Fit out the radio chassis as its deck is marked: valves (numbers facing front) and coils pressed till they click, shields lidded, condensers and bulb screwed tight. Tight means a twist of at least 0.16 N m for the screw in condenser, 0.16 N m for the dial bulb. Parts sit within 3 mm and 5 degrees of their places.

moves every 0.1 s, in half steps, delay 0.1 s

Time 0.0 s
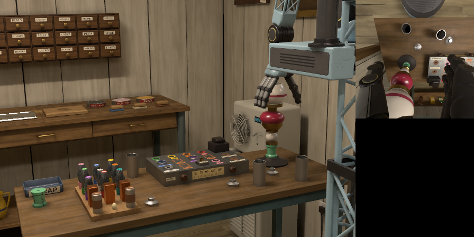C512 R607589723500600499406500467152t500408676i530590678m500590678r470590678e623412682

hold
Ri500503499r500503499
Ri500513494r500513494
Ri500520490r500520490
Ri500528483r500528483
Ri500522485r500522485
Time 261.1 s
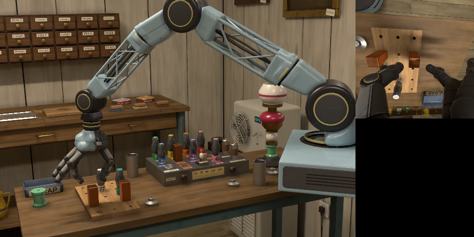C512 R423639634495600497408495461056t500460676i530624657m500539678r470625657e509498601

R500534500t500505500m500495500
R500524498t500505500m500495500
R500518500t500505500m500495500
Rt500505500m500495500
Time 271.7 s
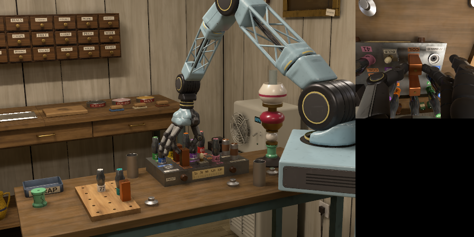C512 R506637714493600495407492465031t500473675i530594677m500527678r470594676e553486648

Rt500499499i500502499m500500499r500502499
Rt500495500i500504498m500504500r500504498
Rt500493501i500516492m500505500r500516491
Rt500493501i500520488m500505500r500520489
R500496500t500495501i500519488r500517490
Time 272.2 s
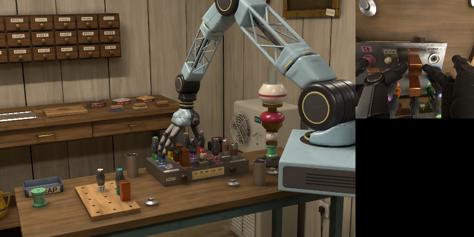C512 R506637714493600495407492465041t500467675i530607670m500532678r470608669e553486648

R498484498t500495501i500515489m500504500r500512492
R492466497t500496501i500511492r500510492
R477448485
R454444475i500503497r500505495
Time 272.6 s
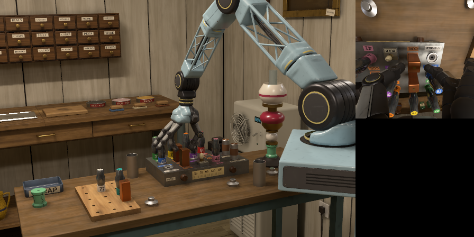C512 R504631713493600495407492465049t500463676i530623658m500535678r470622659e554483645

R423460461502498498500i500501499r500503498e463488456
R403486450i500501499e445504458
R388506441e437516462
R386512439502498500500e438522466
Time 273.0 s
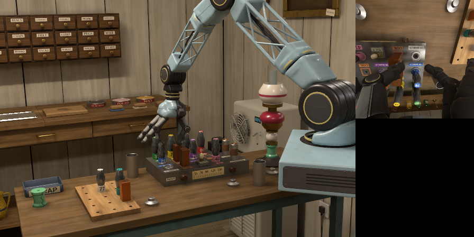C512 R486626703494600495407493464050t500462676i530624657m500536678r470625657e545482637

R386514439e438526468
R384512442e440530468
R384514442
R386514441502498500500
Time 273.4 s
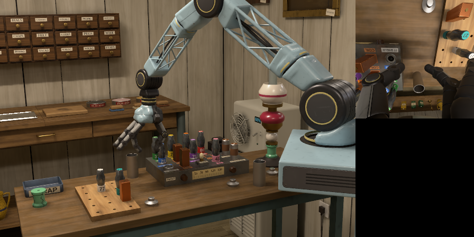C512 R463629691495600496407494464050t500462676i530625657m500536678r470625657e532489630

R386514439
R386512439
R388514443502498502500
R394514447
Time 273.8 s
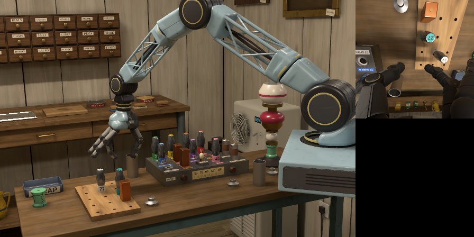C512 R440632679496600497407495462050t500462676i530625657m500536678r470625657e520498623

R409514454
R429514463
R454512475
R473508486
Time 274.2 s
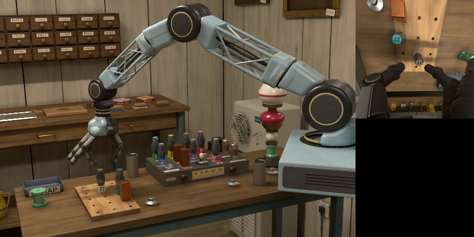C512 R425635671496600498408495462050t500462676i530625657m500536678r470625657e512506619

hold
R498500498
hold
hold
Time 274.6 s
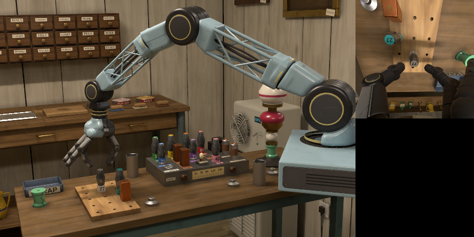C512 R423635670495600498408495462050t500462676i530625657m500536678r470625657e511507619

hold
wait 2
R500514500500500498500t500502500m500498500
R498530500t500505500m500496500
R498538500
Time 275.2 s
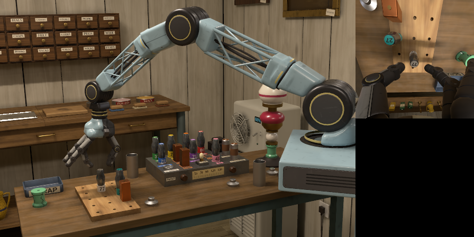C512 R423638670496600498408495462047t500464676i530625657m500534678r470625657e510509619

R500534502t500505500m500496500
R502526502t500505500m500496500
R500520500t500505500m500496500
Rt500505500m500496500
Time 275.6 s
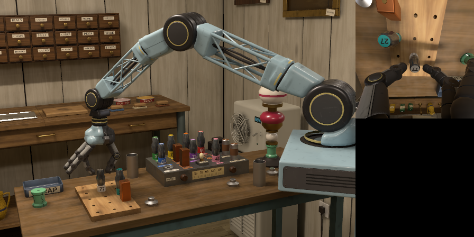C512 R423644670496600498408495462036t500470676i530625657m500529678r470625657e509512620

R500504500t500505500m500496500
Rt500505500m500496500
Rt500505500m500496500
Rt500505500m500496500
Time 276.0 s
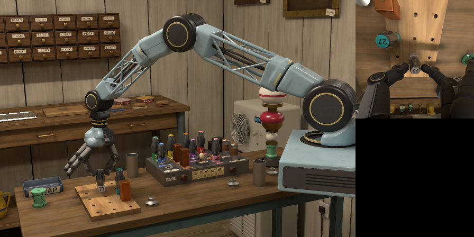C512 R423645670496600498408495462027t500475676i530625657m500525678r470625657e509512620

Rt500507498i500499501m500490497
Rt500523490i500494505m500465484r500497503
Rt500537480i500493506m500446466r500493506
Rt500541475i500492506m500442459r500492507
Rt500541476i500492506m500441459r500492506
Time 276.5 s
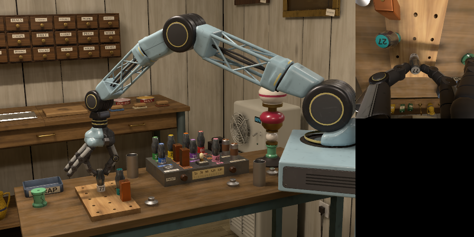C512 R423645670496600498408495462022t500478675i530619662m500523677r470620661e509512620

Ri500492506r500492506
R500498500i500492505r500492506
R500490500i500492505r500492505
R500480500i500492505r500493504
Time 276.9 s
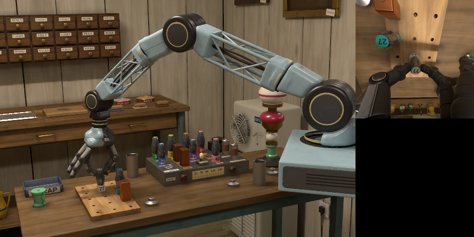C512 R423644670496600498408495462021t500478675i530609669m500523677r470611668e509512620

R500470500i500492505r500497502
R500468500i500492505r500495503e503484492
R500478500e501490492
Ri500496502r500497502e500496496
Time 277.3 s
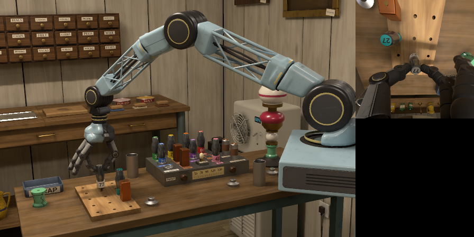C512 R423639671496600498408495462021t500478675i530600674m500523677r470604672e510509619

Ri500499500r500498501
hold
R500498500i500499500r500499500
R506494504i500497501r500499500
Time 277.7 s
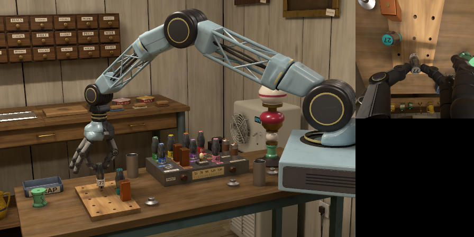C512 R423639670496600498408495462021t500478675i530598675m500523677r470601674e510509619

R519488511r500498501
R542474523r500497501
R569458536498500500500
R590444550t500540477r500497501
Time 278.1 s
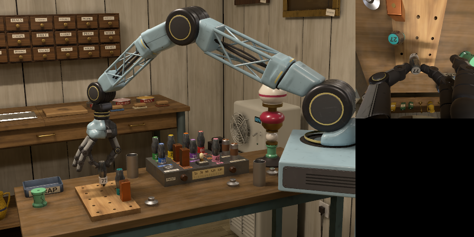C512 R428635674496600498408495462021t500478675i530595676m500523677r470599675e515503621

R604438557500500502500m500441458r500496501
R608436561
R612436559500502500500
R614452563498502500500
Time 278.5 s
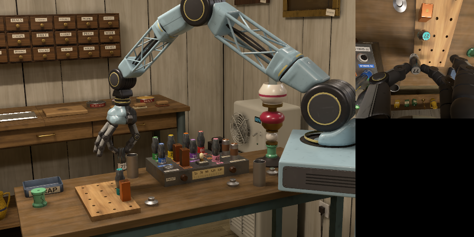C512 R449623685494600498408494462021t500478675i530595676m500523677r470594676e529487625

R617478564e562460526
R619502568498500500500e554474532
R619516566
R608528559500502500500
